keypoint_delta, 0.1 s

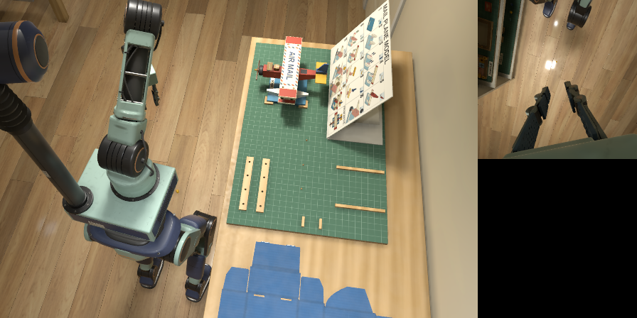R -359 1369 1043, -1 100 0, -91 0 -41, 36. Base. Camera 2176, -1 87 50, 100 1 0

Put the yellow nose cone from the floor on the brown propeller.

R500520500 B500500500
